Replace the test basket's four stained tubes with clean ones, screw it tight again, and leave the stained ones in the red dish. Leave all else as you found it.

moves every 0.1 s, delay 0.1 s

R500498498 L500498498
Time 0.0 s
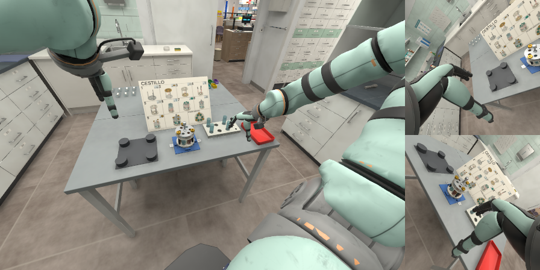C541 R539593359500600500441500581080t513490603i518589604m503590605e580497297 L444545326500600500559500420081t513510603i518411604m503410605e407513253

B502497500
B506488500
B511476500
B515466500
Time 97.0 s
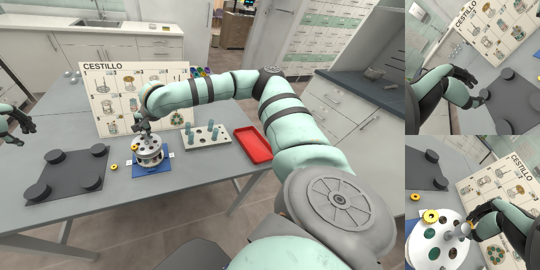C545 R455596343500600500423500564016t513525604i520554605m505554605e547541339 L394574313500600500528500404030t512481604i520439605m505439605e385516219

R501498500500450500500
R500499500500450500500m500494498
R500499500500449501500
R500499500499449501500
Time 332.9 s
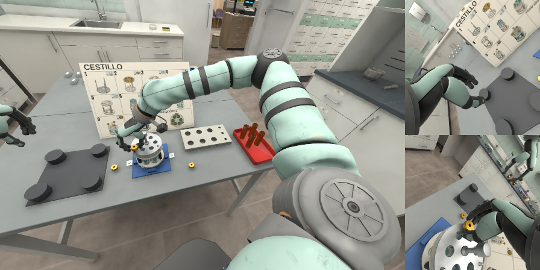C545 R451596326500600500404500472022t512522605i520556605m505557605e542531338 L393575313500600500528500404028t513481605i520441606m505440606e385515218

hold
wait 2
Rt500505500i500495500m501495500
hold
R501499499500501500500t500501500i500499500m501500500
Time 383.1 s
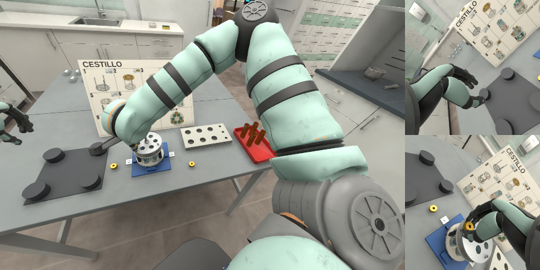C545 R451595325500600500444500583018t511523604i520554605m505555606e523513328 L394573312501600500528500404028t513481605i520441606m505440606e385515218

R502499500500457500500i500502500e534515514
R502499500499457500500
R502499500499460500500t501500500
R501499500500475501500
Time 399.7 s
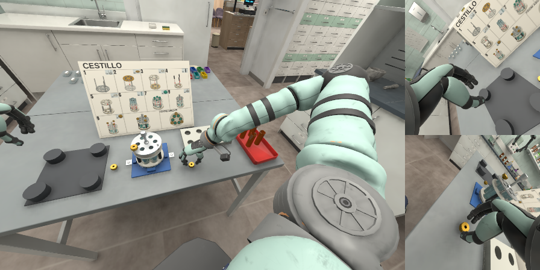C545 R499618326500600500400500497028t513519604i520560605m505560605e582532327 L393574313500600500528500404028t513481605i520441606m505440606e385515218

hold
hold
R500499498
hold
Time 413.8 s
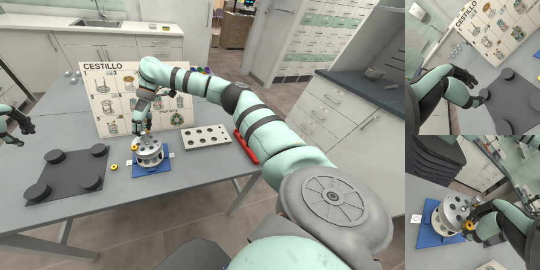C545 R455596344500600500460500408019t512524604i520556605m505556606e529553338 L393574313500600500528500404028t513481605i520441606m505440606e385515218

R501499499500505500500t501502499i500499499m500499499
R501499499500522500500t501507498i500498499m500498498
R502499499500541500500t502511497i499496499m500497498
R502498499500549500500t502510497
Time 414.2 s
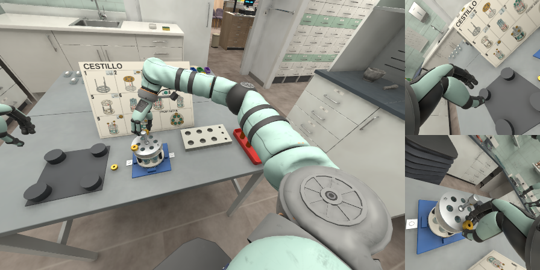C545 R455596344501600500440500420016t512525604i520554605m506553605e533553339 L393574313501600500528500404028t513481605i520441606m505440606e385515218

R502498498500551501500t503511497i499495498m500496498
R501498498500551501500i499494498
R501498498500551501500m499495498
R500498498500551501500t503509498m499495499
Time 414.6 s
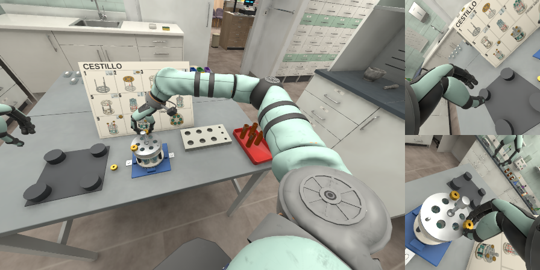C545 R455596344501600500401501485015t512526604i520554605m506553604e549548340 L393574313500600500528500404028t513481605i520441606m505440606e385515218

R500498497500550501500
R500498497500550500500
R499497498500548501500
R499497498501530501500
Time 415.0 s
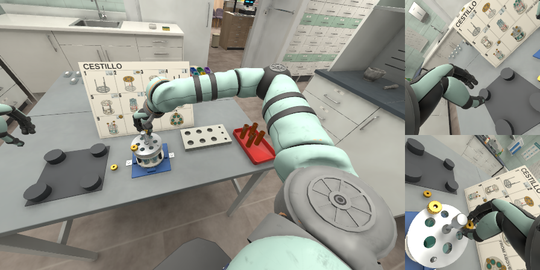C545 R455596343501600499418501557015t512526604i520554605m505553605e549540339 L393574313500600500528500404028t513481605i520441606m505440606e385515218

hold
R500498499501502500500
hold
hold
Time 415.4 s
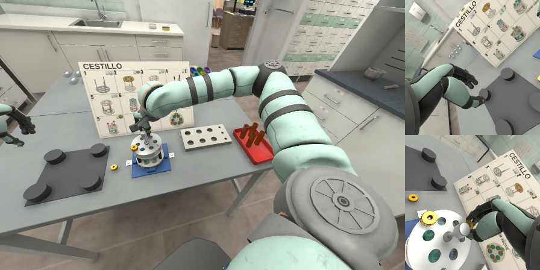C545 R455596343500600500429500570015t512525604i520554605m505553605e545538339 L393574313500600500528500404028t513481605i520441606m505440606e385515218

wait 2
R500498499500499500500t501505498i500498499m500498499
R500498499500495500500t500501500i500501500m500499500
R501498499500478500500t500499500m500501500
R501498499500459500500t500499500i500502500m500502500
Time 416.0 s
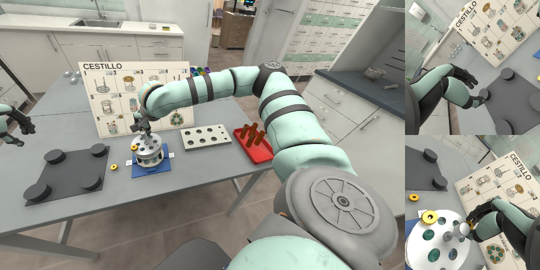C545 R455596343500600500427500568016t512524604i520554605m505553605e546538339 L393574313500600500528500404028t513481605i520441606m505440606e385515218

R501499499500451500500t500498500i500502500m500503500
R501499500500450500500
R500498500500450500500
R500498499499449501500i500499500
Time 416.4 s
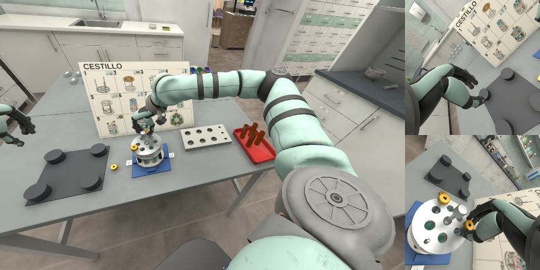C545 R455596344501600500400501507021t512523604i520557605m505556605e551543339 L393574313500600500528500404028t513481605i520441606m505440606e385515218

R500499499499449500500i500499500
R500499499499449500500t501500500
R500499498500449500500
R500499498500452500500
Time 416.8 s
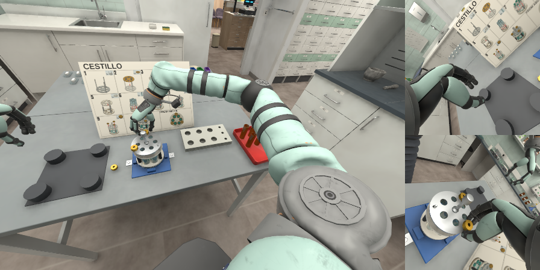C545 R455595344500600500424500435021t512522605i520556605m505556605e541551340 L393574313500600500528500404028t513481605i520441606m505440606e385515218

R500499498500470499500
hold
R502499498501498499500
hold
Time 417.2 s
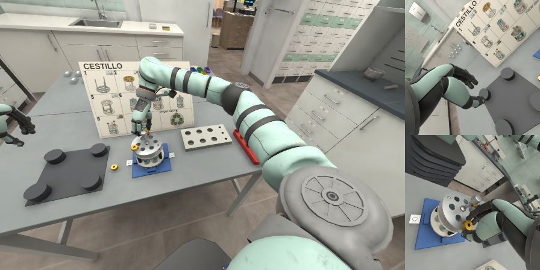C545 R455596344500600499460499408021t512522605i520556605m505556605e529553338 L393574313501600500528500404028t513481605i520441606m505440606e385515218

Rt500503500i500498500m501497500
Rt500505500i500496500m501495500
R500499499500501500500i500496500
Rt500503499i500499500m500499499
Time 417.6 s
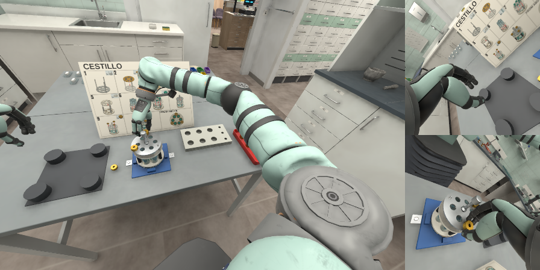C545 R455596344500600500461500408018t513524605i520555605m506554606e529553338 L393574313500600500528500404028t513481605i520441606m505440606e385515218

R501499499500504500500t501508498i499498499m499498498e501506500
R501499499500522500500t501511497i499497499m499496498
R501498499500541500500
R502498499500549500500t501511497i499495499m500495499
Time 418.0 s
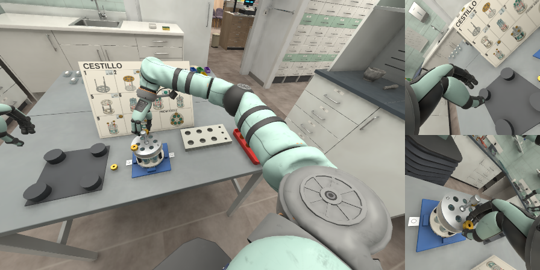C545 R455596343501600500447500415016t513525604i520554605m505553605e533554339 L393574313501600500528500404028t513481605i520441606m505440606e385515218

R502498499500551501500
R501498499500551501500i499494498
R500498498500550501500m500494498
R500499498500550501500
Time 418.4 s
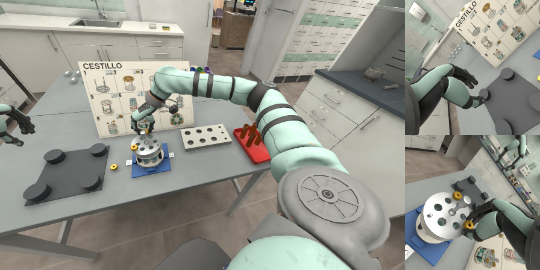C545 R455595344501600500403501475015t512526604i520554605m505553605e549550340 L393574313500600500528500404028t513481605i520441606m505440606e385515218

R500498498500551500500
R500498498500551500500
R500498498501547501500
R500497499501530501500
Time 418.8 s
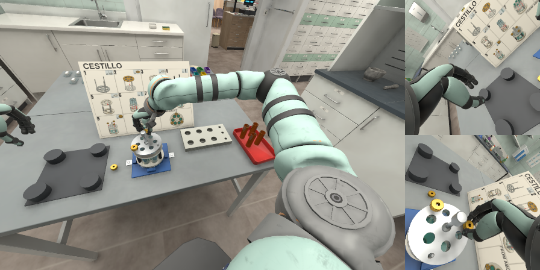C545 R455596343501600499413501549015t512526604i520553605m505553605e549542339 L393574313500600500528500404028t513481605i520441606m505440606e385515218

R500497499501511500500
hold
R500498499
Rt502508498i500496499m500496498
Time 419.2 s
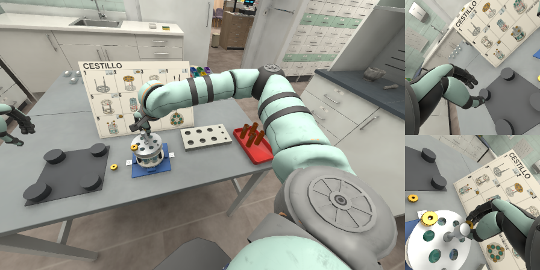C545 R455596343500600500429500571015t512526604i520553605m505553605e546540339 L393574313500600500528500404028t513481605i520441606m505440606e385515218

R500498499500499500500t501503500i500499500m500499500
R500498499500495500500t500499500i500501500m500501500
R501498499500477500500t500499500i500502500m500501500
R501499499500459499500t500499500i500502500m500502500
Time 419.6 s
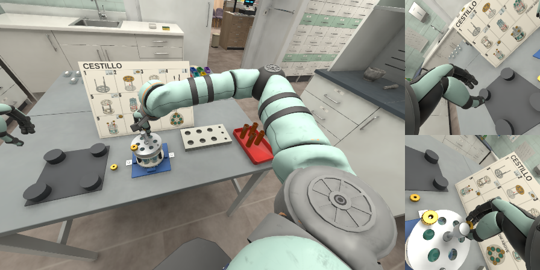C545 R455595343500600500423500564018t512524605i520554605m505554606e546540339 L393574313500600500528500404028t513481605i520441606m505440606e385515218

R501499500500451500500t500498500i500502500m500502500
R501498500500450501500i500501500
R501498500500450501500m500501500
R500499500500449501500
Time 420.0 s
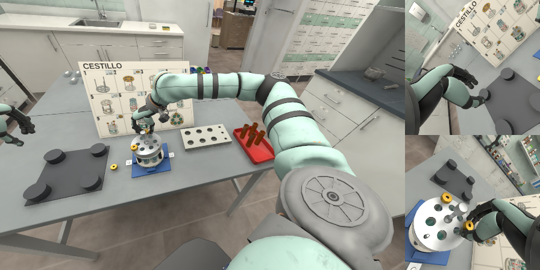C545 R455595343501600500400501497021t512522605i520556605m505556606e551545339 L393574313500600500528500404028t513481605i520441606m505440606e385515218

R500499499499449500500
R500499499499449500500
R500499498499449500500t501500500
R500499498500452500500
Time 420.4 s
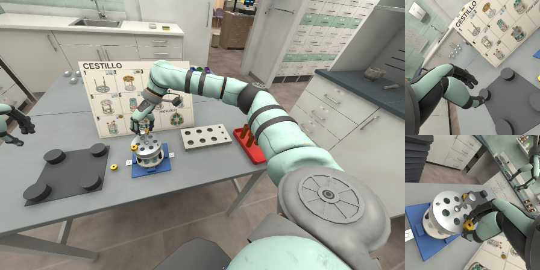C545 R455595344500600500430500428022t512522605i520557605m505557606e541553340 L393574313500600500528500404028t513481605i520441606m505440606e385515218

R499498498500470500500
R500498498
hold
hold
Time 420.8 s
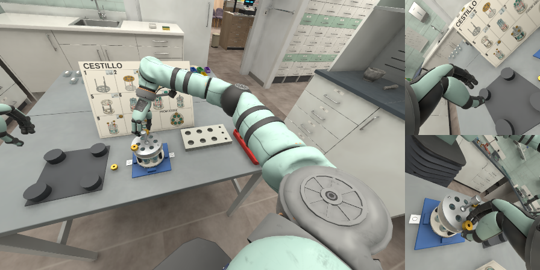C545 R455595343499600499460499408022t513522605i520556605m505557606e529554338 L394574312500600500528500404028t513481605i520441606m505440606e385515218

hold
hold
hold
R500499499
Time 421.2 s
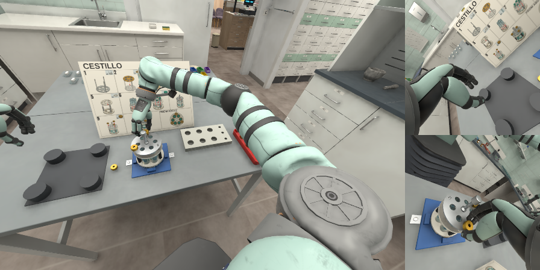C545 R455595344500600499460499408022t513522605i520556605m505557606e529554338 L393574313500600500528500404028t513481605i520441606m505440606e385515218

R501499499
hold
hold
hold
Rt500505499i500496500m500494499
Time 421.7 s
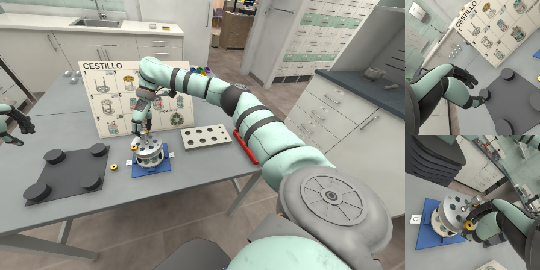C545 R455596344500600499460499408022t513522605i520556605m505557606e529554338 L393574313500600500528500404028t513481605i520441606m505440606e385515218

R500499499
Rt500504500i500496500
R501499499501504500500t500504499i499500499m500499499
R501499499501522500500t501508498i499498499m500498499e519497504
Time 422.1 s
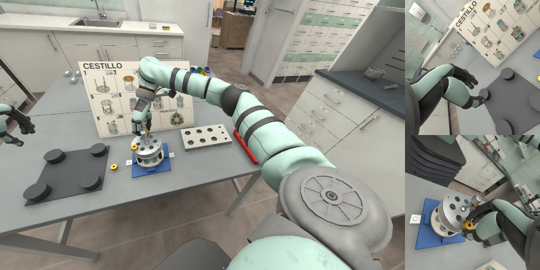C545 R455596344500600500459500409017t513524605i521554605m505553605e529554338 L393574313500600500528500404028t513481605i520441606m505440606e385515218

R501498499500541500500t501511496i499496498m500497498
R502498499500549500500t501510497i499496499
R502498499500551501500t502510497i499495499m500496498
R501498498500551501500
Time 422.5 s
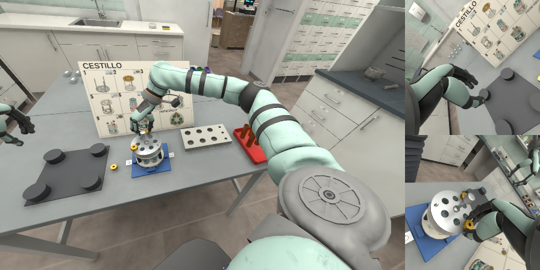C545 R455596344501600500415501448015t512526604i520555605m505553605e542552340 L393574312500600500528500404028t513481605i520441606m505440606e385515218

R500497498500551501500m500495499
R500498498500551501500
R500498497500551501500 L500499499
R500498497500551501500
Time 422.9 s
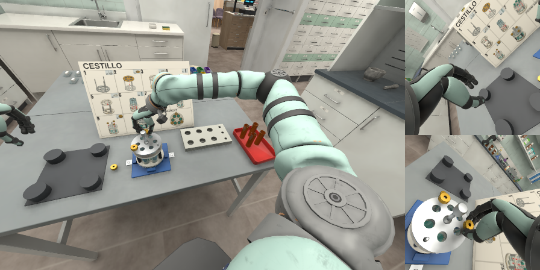C545 R455596344501600500403501523015t512526604i520554605m506553605e551543339 L393574313500600500528500404028t513481605i520441606m505440606e385515218

R499497498500547501500
R499497498501530501500
hold
hold
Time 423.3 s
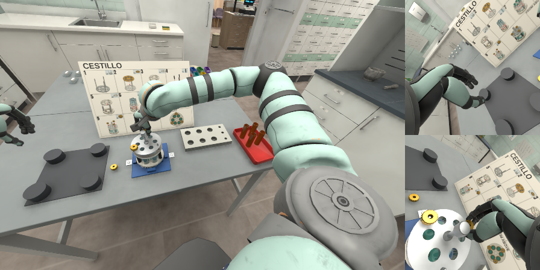C545 R455596343500600500429500570015t511526604i520554605m506553605e546538339 L393574313500600500528500404028t513481605i520441606m505440606e385515218

hold
R500497499500499500500t502505499i500498499m500498499
R499498499500495500500t499500500i500499500m500499500
R500498499500478500500t500499500i500501500m500501500
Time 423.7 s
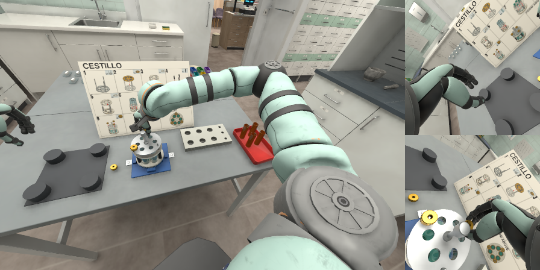C545 R455596343500600500428500569016t511525604i520554605m506553605e545538339 L393574313500600500528500404028t513481605i520441606m505440606e385515218

R501498499500459500500t500499500i500502500m500502500
R501499499500451500500m500502500
R501499500500450500500
R500498500500449501500
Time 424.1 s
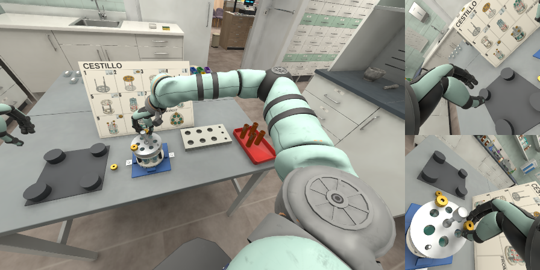C545 R455596343501600500401501516019t511523604i520556605m505555606e551541339 L393574313500600500528500404028t513481605i520441606m505440606e385515218

R499498500499449501500
R500499499499449500500
R500499498500449500500
R500499498500449500500
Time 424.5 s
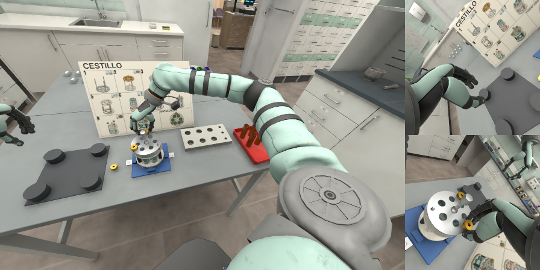C545 R455595344500600500418500443020t511524604i520556605m505556606e545550340 L393574313500600500528500404028t513481605i520441606m505440606e385515218

R500499498500453500500m500501500
R500499498500471500500
R501498498500489499500
Rt501499500
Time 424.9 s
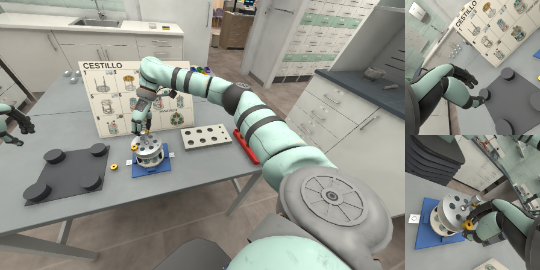C545 R455596344499600500460499408020t511524604i520556605m505556606e530553338 L394574312500600500528500404028t513481605i520441606m505440606e385515218

hold
hold
hold
R500499499t501504500i500496500m500495499
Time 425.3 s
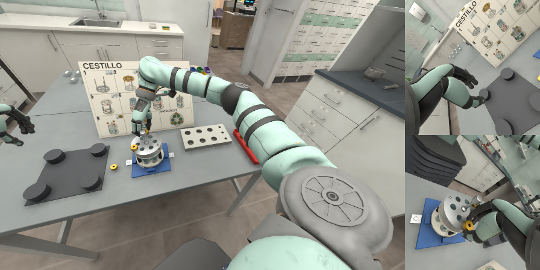C545 R455595344500600500461500408021t512523604i520556605m505556606e529553338 L393574313500600500528500404028t513481605i520441606m505440606e385515218

R500499499500501500500
Ri500496500m500496500
R502499499500504500500i499500500m500500499e501506500
R502499499500522500500t501507498i499498499m500498499
